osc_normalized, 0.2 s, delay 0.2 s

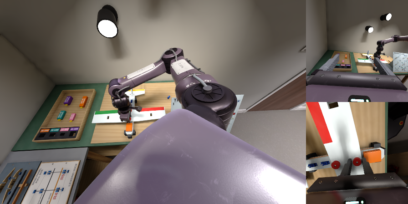R 409 -206 97, 0 0 -100, -57 82 0, 32. L 449 398 402, 48 -88 -7, -87 -48 11, 110. Base. Head -53 55. Camera 98 -56 730, 34 -46 -82, -80 -60 0

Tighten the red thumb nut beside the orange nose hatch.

[0.001, 0.003, 0.005, -0.002, -0.002, 0.657, 0.42, 0.000, 0.000, 0.000, 0.000, 0.000, 0.000, -1.00, 0.000, 0.000, 0.000, 0.000, 0.000]
